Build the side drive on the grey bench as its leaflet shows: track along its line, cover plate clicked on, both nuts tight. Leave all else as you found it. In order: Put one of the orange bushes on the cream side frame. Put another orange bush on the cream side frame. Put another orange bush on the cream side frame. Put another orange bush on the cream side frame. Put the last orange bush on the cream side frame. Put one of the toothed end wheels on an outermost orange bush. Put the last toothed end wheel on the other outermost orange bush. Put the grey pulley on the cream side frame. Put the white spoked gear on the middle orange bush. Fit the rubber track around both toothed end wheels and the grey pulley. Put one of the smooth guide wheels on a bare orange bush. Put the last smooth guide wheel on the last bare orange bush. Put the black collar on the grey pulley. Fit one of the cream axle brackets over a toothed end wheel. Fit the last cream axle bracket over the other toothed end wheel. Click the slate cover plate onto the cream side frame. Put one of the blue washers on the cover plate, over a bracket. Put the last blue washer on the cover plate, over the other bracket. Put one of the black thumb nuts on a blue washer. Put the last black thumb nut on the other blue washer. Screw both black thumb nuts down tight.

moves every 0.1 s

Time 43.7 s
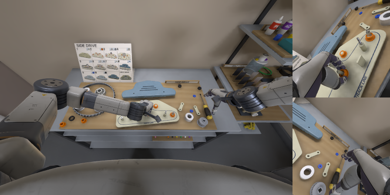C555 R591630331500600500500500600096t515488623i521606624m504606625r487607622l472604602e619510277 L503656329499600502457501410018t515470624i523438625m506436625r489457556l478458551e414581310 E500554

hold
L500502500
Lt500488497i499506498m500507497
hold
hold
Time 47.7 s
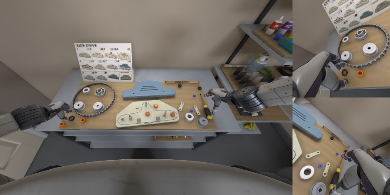C555 R591629331500600500500500600096t515488623i521606624m504606625r487607622l472604602e619509277 L389637317500600500535500407036t515479624i523428625m506428625r490460566l478461560e359551231 E500554

L443502494500488500500e502497476
L449510494500489500500
L459524495500491500500
L473530497500495500500
L486527499500497501500
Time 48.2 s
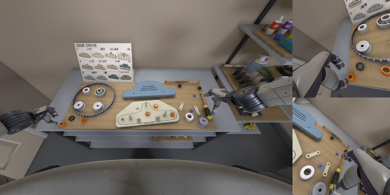C555 R591629331500600500500500600096t515488623i521606624m504606625r487607622l472604602e619509277 L368646314500600500549500413036t515479624i523428625m506428625r490460566l478461560e360551226 E500554

L496518500500499501500
L500508500
hold
hold
L500500500
L500502500
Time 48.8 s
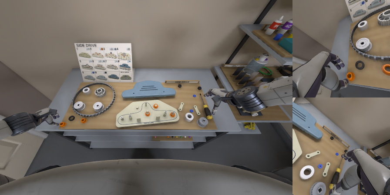C555 R591629331500600500500500600096t515488623i521606624m504606625r487607622l472604602e619509277 L368649314499600500549501413036t515479624i523428625m506428625r490460566l478461560e359552229 E500554

L499509501
L499517501
L500524501499500499500
L500525501
L500522501
